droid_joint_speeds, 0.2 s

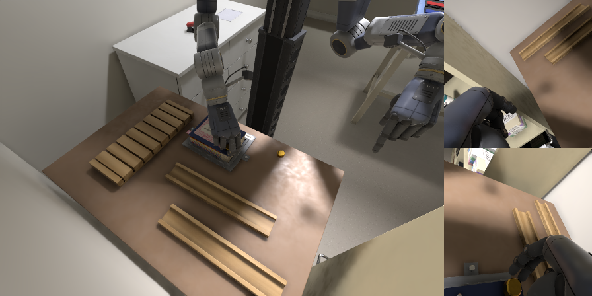R joints -32 21 -12 74 17 -56 -21, 420 152 71, 2 3 -100, 49 87 4, 28, tips 15 25 124, 24 68 126, 6 68 125, -10 40 65, -21 38 58. L joints -30 -29 97 114 58 -88 -42, 230 470 190, 0 0 -100, -99 -11 0, 63, tips 15 7 124, 15 -99 126, 6 -44 74, -10 -40 66, -21 -39 59. Torso joints 752. Base. Camera 742 383 571, -48 -38 -79, -63 77 1

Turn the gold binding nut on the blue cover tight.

[0.53, 0.55, -0.35, -0.71, 1.50, -0.64, -2.31, 0.70, 0.000, 0.000, 0.000, 0.000, 0.000, 0.000, 0.000, 0.000, 0.000, 0.001, 0.006, 0.006, -0.002, 0.001, 0.005, 0.00, 0.00, -0.01, 0.00, 0.00, 0.00, 0.00, 0.34, 0.000, 0.000, 0.000, 0.000, 0.000, 0.000, 0.000, 0.000, 0.000, 0.000, 0.000, 0.000, 0.000, 0.000, 0.000, 0.001, 0.000, 0.000, 0.00]
